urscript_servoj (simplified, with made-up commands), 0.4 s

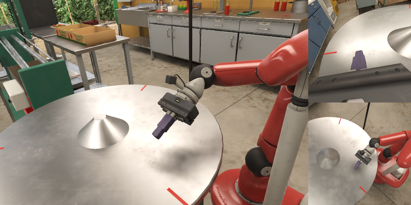R joints -53 -18 6 105 43 44 128, 185 428 925, -1 87 -49, 100 3 5, 0. Torso joints 173. Camera -202 722 1292, 70 -53 -48, -64 -77 -8
servoj([-0.9192, -0.3163, 0.1041, 1.8379, 0.7531, 0.7734, 2.2298])
rq_move(255)
set_torso([0.173])

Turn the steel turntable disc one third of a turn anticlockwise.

servoj([-0.7934, -0.1310, 0.4509, 1.6459, 0.3621, 0.7148, 2.7492])
